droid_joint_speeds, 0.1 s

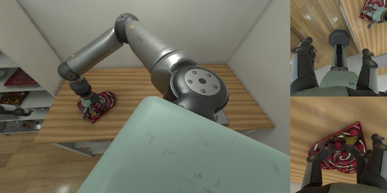R joints 94 37 -115 100 -69 0 96, 514 -211 854, -1 -1 -100, 56 83 -2, 15, tips 0 -18 145, 23 87 140, 0 14 146, -23 87 141. L joints 147 19 -108 111 -72 50 -88, 408 48 1225, 0 0 -100, 0 -100 0, 126, tips 0 76 145, 23 -74 147, 0 -74 147, -23 -74 147. Torso joints 748. Base. Head -60 54. Camera 91 -64 1465, 29 -50 -81, -87 -50 0

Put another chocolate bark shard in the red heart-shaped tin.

[-0.05, -0.04, -0.01, -0.07, 0.04, -0.02, -0.03, 1.00, 0.000, 0.000, 0.000, 0.000, 0.000, 0.000, 0.000, 0.000, 0.000, 0.000, 0.000, 0.000, 0.00, 0.00, 0.00, 0.00, 0.00, 0.00, 0.00, 0.00, 0.000, 0.000, 0.000, 0.000, 0.000, 0.000, 0.000, 0.000, 0.000, 0.000, 0.000, 0.000, 0.000, 0.000, 0.000, 0.00, 0.00, 0.00]
